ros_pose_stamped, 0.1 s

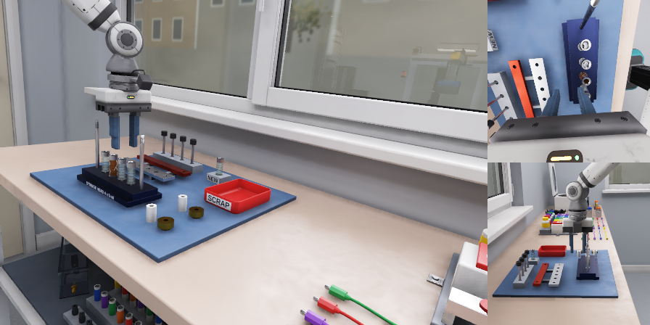R 487 -197 109, 1 0 -100, -100 2 -1, 34. Base. Camera 68 -847 284, 78 57 -26, 61 -79 10
pose: {position: {x: 0.4868, y: -0.1975, z: 0.1094}, orientation: {x: -0.701, y: 0.713, z: -0.002, w: 0.003}}
gripper: {position: 0.0343}
base: {forward: 0.0000, left: 0.0000, turn_left: 0.000}

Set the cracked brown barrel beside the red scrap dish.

pose: {position: {x: 0.4523, y: -0.2122, z: 0.1092}, orientation: {x: -0.701, y: 0.713, z: -0.002, w: 0.001}}
base: {forward: 0.0001, left: 0.0000, turn_left: 0.000}
